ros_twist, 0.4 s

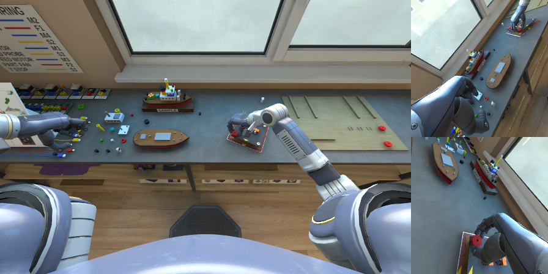R 499 -146 52, 0 -1 -100, 72 69 -1, 23, tips 15 29 124, 24 66 125, 7 66 125, -9 40 58, -21 40 53. L 344 420 232, 0 -1 -100, -88 48 0, 21, tips 17 -22 107, 17 -72 108, 6 -43 74, -10 -40 66, -21 -39 60. Base. Head 0 57. Camera 102 1 632, 54 0 -84, 0 -100 0

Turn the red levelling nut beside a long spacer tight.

right_twist: {linear: {x: 0.002, y: 0.001, z: 0.004}, angular: {x: 0.01, y: -0.01, z: -2.07}}
right_gripper: {position: 0.008}
right_thumb: {thumb_x: 0.000, thumb_y: 0.000, thumb_z: 0.000}
right_index: {index_x: 0.000, index_y: 0.000, index_z: 0.000}
right_middle: {middle_x: -0.002, middle_y: 0.003, middle_z: 0.002}
right_ring: {ring_x: -0.002, ring_y: 0.004, ring_z: -0.005}
right_little: {little_x: -0.001, little_y: 0.003, little_z: -0.005}
left_twist: {linear: {x: 0.000, y: 0.000, z: 0.000}, angular: {x: 0.00, y: 0.00, z: 0.00}}
left_gripper: {position: 0.021}
left_thumb: {thumb_x: 0.000, thumb_y: 0.000, thumb_z: 0.000}
left_index: {index_x: 0.000, index_y: 0.000, index_z: 0.000}
left_middle: {middle_x: 0.000, middle_y: 0.000, middle_z: 0.000}
left_ring: {ring_x: 0.000, ring_y: 0.000, ring_z: 0.000}
left_little: {little_x: 0.000, little_y: 0.000, little_z: 0.000}
cmd_vel: {linear: {x: 0.000, y: 0.000}, angular: {z: 0.000}}
head: {pan: 0.00, tilt: 0.00}
